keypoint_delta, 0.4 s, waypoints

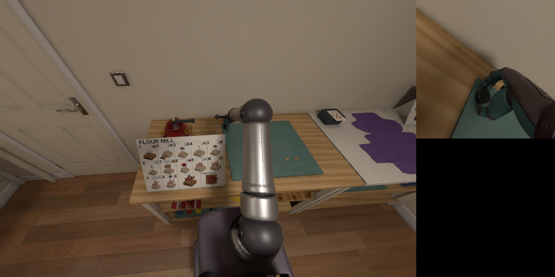R 135 727 739, 0 100 0, -5 0 100, 46, tips 15 16 125, 23 77 125, 6 77 125, -10 40 66, -22 39 59. Base. Camera 759, 0 76 65, 100 0 0

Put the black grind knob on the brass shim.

R501501500499499513500500487t500508500i500494500m500493500r500500500l500500500 B500500500
